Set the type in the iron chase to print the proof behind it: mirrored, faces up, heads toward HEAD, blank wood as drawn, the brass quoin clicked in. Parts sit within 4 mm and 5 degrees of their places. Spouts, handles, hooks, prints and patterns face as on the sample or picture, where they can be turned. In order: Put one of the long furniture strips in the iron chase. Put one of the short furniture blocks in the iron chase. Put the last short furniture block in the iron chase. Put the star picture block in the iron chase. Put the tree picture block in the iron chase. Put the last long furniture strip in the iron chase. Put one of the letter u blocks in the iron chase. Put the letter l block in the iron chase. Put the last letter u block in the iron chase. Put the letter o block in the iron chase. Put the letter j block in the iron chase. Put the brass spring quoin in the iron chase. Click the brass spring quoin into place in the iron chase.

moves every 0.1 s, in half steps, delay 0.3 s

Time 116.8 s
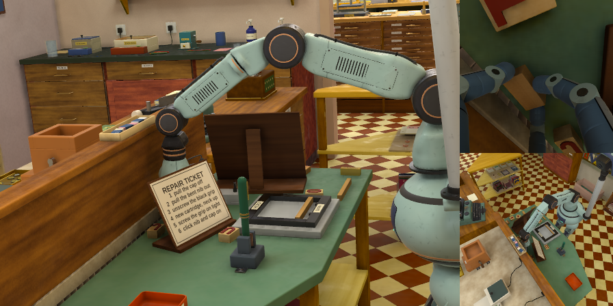C515 R456654686496600501519501402032t500467646i503502645m470519646e532548671

R514438525500506510500
R531436552500514517500
R554440559500526524500
R578452546501540530500
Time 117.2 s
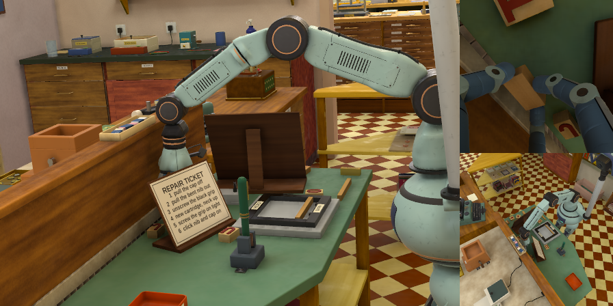C515 R456645688494600501518502402032t500467646i503502645m470519646e535543671

R594466523500550527500i498498499m507492497
R599480500495556521500
R598494484488560513500
R596504476484562506500
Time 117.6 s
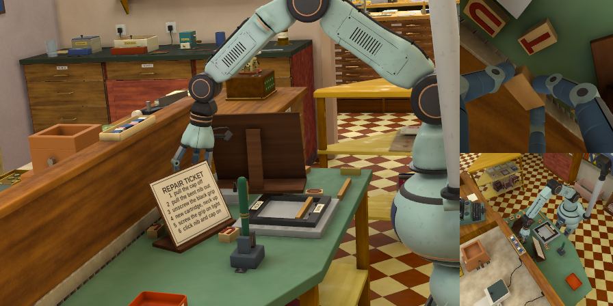C515 R470633699475597505493504400032t500467646i503502645m470519646e549522675

R599508472482562502500
R598512470482560497500
R597514468483560490500
R593516466483560483500
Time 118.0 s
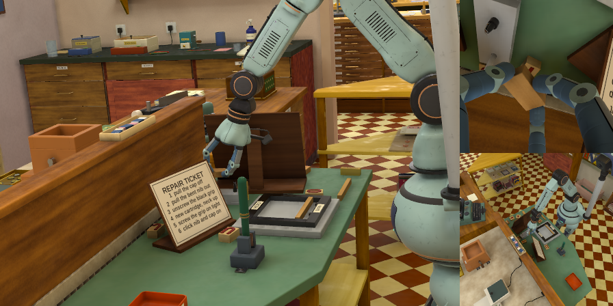C515 R491632695469595510449492414032t500467646i504502645m470518646e564508672

R588516467488558479500
R580518471492554477500
R568522475494546478500
R554524480495536479500
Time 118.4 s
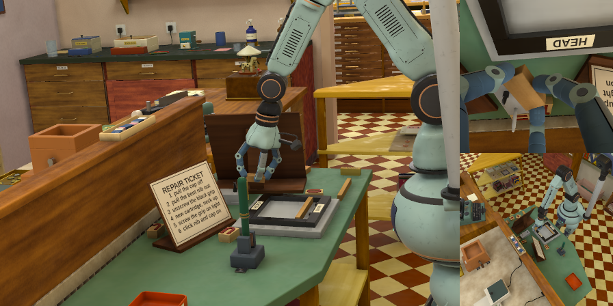C515 R512635688480598509416488447032t500467646i504502645m470518646e571502669

R539522486497526483500
R524520490500518490500
R514514495499510494500
Ri498499499m506491498
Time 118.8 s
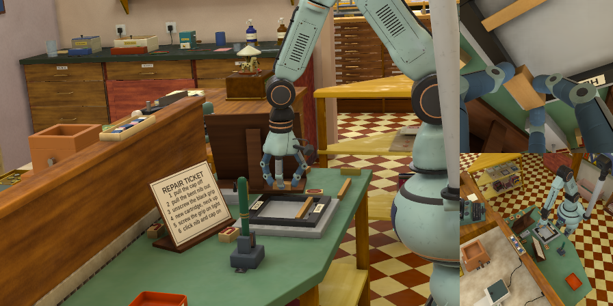C515 R527640682498600509403501476032t500467646i504502645m470518646e571502667

hold
hold
R500506500
R501512498t500505499i499500500m505494498
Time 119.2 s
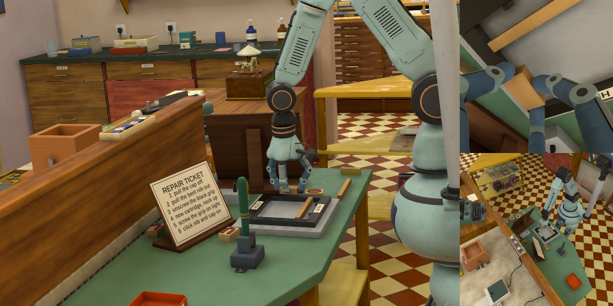C515 R530642681502600508402504482033t500467646i504502645m470518646e569503667

R501512498
R498512499
R498512499t500506498i500499499
R501512498498500499500
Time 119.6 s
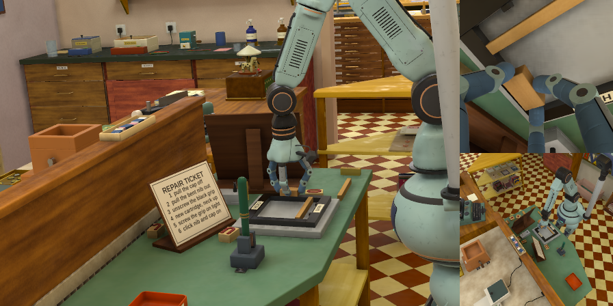C515 R530644681503600508402504482033t500467647i504502645m469518646e568504667

R503510500
R500508503
R501506506
R503502507
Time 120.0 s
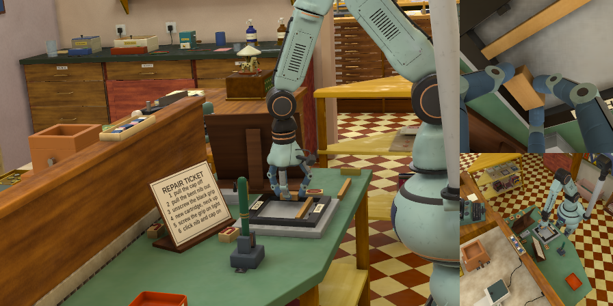C515 R530646681503600507402504482033t500467646i504502645m469518646e566505668

R503500507
hold
hold
hold
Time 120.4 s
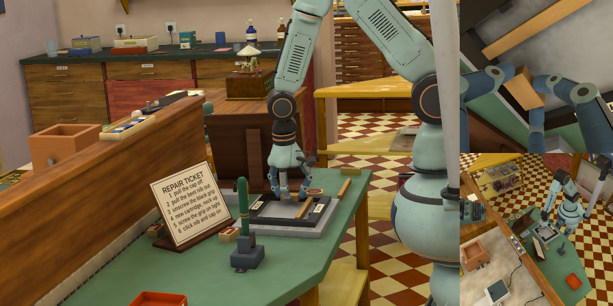C515 R530647682503600507402504482033t500467646i504502645m469518646e565506668

Rt500503499m503497499
Rt500499500m501500500
Rt500498500i502501500m498501500
Rt500496500i504502500m496502500
Rt500490500i515509501m490505500
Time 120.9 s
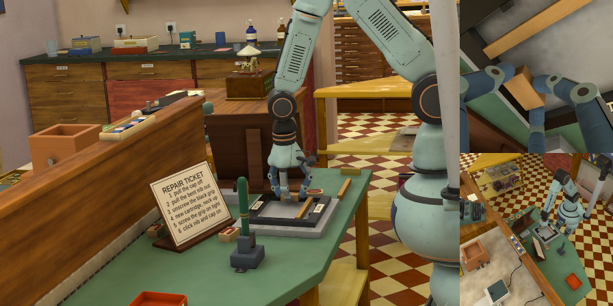C515 R530647682503600507402504482033t500467646i504502645m470518646e565506669

Ri526515501m491504500
Rt500497500i525515501m496501500
Rt500503500i517510501m503498500
Rm505497500
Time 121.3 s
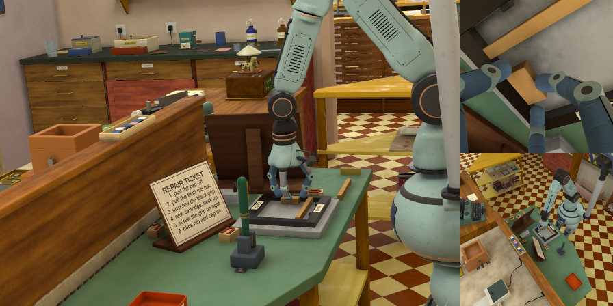C515 R530647682503600507402504482043t500462646i509505645m466521646e565506669

hold
hold
Ri501501500
hold
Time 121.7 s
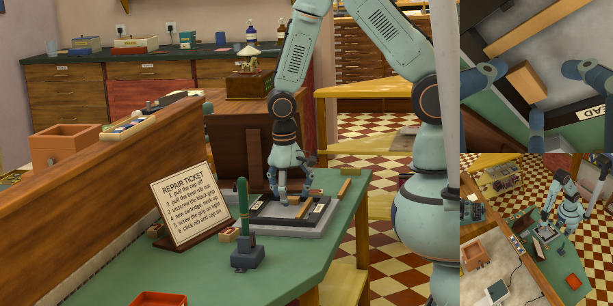C515 R530647682503600507402504482064t500460646i533519646m463521647e565506669

R500494500t500511500i491495500m510494500
R500480500t500503499i496498499m503498499
R505464504t500506499i491495498m508495498
R511448508502498501500t500504500i496498500m504498500
R527448527500494503500t500503501m503498501
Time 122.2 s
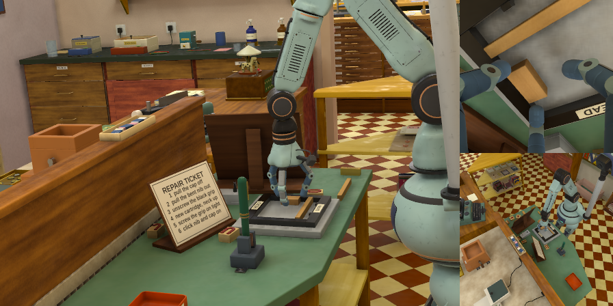C515 R530646682503600507402504482054t500466647i530517647m469518647e565506669

R553460553498490506500t500503501i499499501m502499501
R577478575497486508500t500502500i498499500m502499500
R586494586498482506500t500506498i493496498m507496498
R586506589501482506500t500502499i498499499m502499499
